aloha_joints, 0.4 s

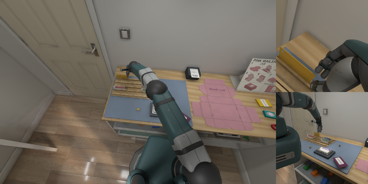R joints -47 79 41 24 24, 576 595 105, -15 19 -97, 88 47 -4, 16, tips 15 31 124, 21 62 125, 4 62 125. Torso joints 756. Base. Head 26 57. Camera 3 204 874, 48 24 -84, 44 -90 0
[-0.821, 1.373, 0.710, 0.417, 0.413, 0.17, 0.015, 0.031, 0.124, 0.021, 0.062, 0.125, 0.004, 0.062, 0.125, 0.756, 0.000, 0.000, 0.000, 0.456, 1.001]

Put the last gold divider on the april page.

[-0.833, 1.472, 0.541, 0.442, 0.416, 0.16, 0.015, 0.032, 0.124, 0.021, 0.062, 0.125, 0.004, 0.062, 0.125, 0.757, 0.000, 0.000, 0.000, 0.454, 1.000]
